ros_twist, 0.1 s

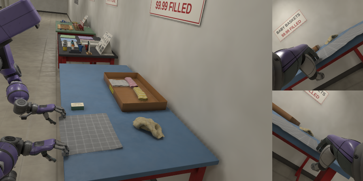R 381 -143 -8, 62 0 -79, 79 1 62, 54, tips 15 13 124, 21 82 125, 4 82 125, -13 81 122. L 381 192 -9, 62 0 -78, -78 0 -62, 54, tips 15 -13 124, 21 -82 125, 4 -82 125, -13 -81 121. Base. Camera 373 -1010 694, 34 86 -37, 94 -32 12

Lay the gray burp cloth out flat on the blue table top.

right_twist: {linear: {x: -0.005, y: 0.000, z: -0.019}, angular: {x: 0.00, y: -0.54, z: 0.02}}
right_gripper: {position: 0.054}
right_thumb: {thumb_x: 0.000, thumb_y: 0.000, thumb_z: 0.000}
right_index: {index_x: 0.000, index_y: 0.000, index_z: 0.000}
right_middle: {middle_x: 0.000, middle_y: 0.000, middle_z: 0.000}
right_ring: {ring_x: 0.000, ring_y: 0.000, ring_z: 0.000}
left_twist: {linear: {x: -0.011, y: -0.001, z: -0.020}, angular: {x: 0.00, y: -0.55, z: -0.01}}
left_gripper: {position: 0.053}
left_thumb: {thumb_x: 0.000, thumb_y: 0.000, thumb_z: 0.000}
left_index: {index_x: 0.000, index_y: 0.000, index_z: 0.000}
left_middle: {middle_x: 0.000, middle_y: 0.000, middle_z: 0.000}
left_ring: {ring_x: 0.000, ring_y: 0.000, ring_z: 0.000}
cmd_vel: {linear: {x: 0.000, y: 0.000}, angular: {z: 0.00}}
